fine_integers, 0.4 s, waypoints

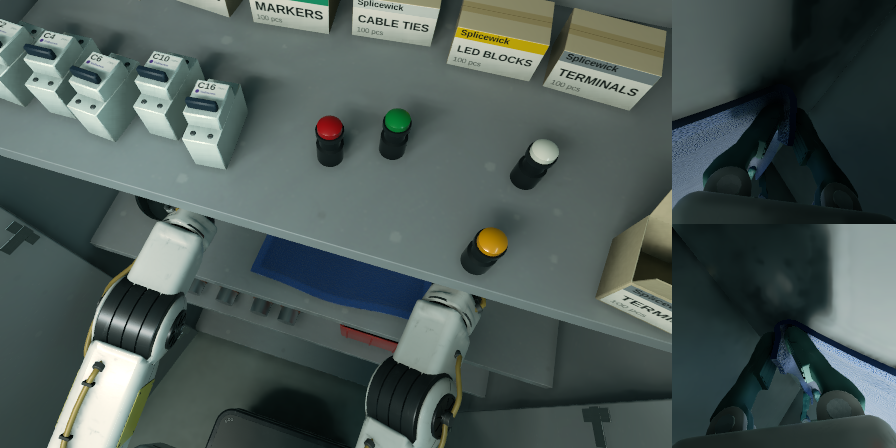R 742 -190 781, 60 42 -68, -75 -1 -67, 2. L 743 83 779, 61 -42 -67, 74 0 67, 2. Camera 279 -105 1504, 39 12 -91, 30 -95 0
74240,-18985,78058,-17841,14975,-2612,234,74280,8333,77907,17810,14949,2658,199

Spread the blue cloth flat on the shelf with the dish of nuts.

74622,-18998,78432,-17839,14967,-2623,3541,74680,8269,78294,17808,14941,2671,3506
